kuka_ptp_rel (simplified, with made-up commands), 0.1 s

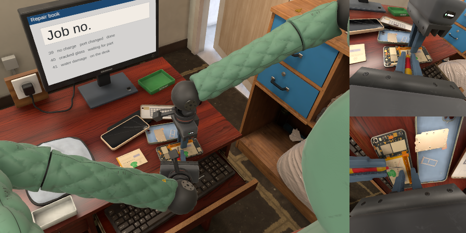R joints 94 45 -123 117 78 -63 -4, 639 -196 18, 0 0 -100, 98 -20 0, 18. L joints 80 15 -127 121 -15 -77 -66, 596 -152 28, 80 -49 -35, -52 -85 0, 13. Torso joints 660. Base. Camera 95 211 824, 58 -40 -71, -53 -85 4

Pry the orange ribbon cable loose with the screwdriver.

L: PTP_REL {A1 -0.02, A2 0.05, A3 -0.01, A4 0.22, A5 -0.04, A6 -0.18, A7 -0.06}
L: GRIP(0.0)
